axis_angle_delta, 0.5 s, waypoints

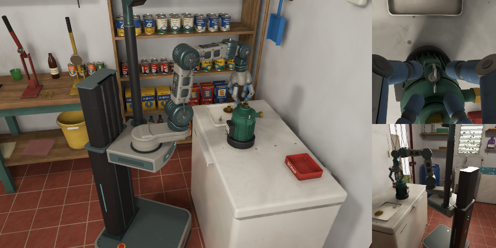R 456 330 237, 8 7 -99, 96 -28 5, 45, tips 0 -32 157, 33 0 157, 0 32 158, -32 0 158. Base. Camera 589 -1018 927, -25 80 -54, 95 31 1

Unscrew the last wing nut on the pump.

position: 0.3 0.2 -1.5; rotation: -0.66 0.75 0.01 6.1; gripper: 2.6; thumb: 0.0 1.0 0.0; index: -0.9 0.0 0.0; middle: 0.0 -1.1 0.0; ring: 1.1 0.0 0.0
base: 0.0 0.0 0.0
